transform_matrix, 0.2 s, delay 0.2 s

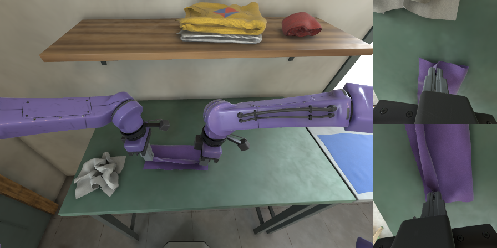R 405 -59 29, -2 13 -99, 100 -6 -3, 2. L 421 129 31, -4 -14 -99, 100 -6 -3, 2. Base. Head 0 48. Camera 129 0 519, 67 0 -74, 0 -100 0
right matrix: 0.062 0.998 -0.020 0.405 0.990 -0.059 0.125 -0.059 0.124 -0.028 -0.992 0.029; gripper: 0.002
left matrix: 0.051 0.998 -0.041 0.421 0.989 -0.056 -0.140 0.129 -0.142 -0.034 -0.989 0.031; gripper: 0.002
base: 0.000 0.000 0.000
head: 0.000 0.837

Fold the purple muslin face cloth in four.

right matrix: 0.046 0.998 0.040 0.416 0.992 -0.050 0.117 -0.059 0.118 0.034 -0.992 0.050
left matrix: 0.051 0.998 0.022 0.432 0.989 -0.048 -0.140 0.129 -0.139 0.029 -0.990 0.051; gripper: 0.001
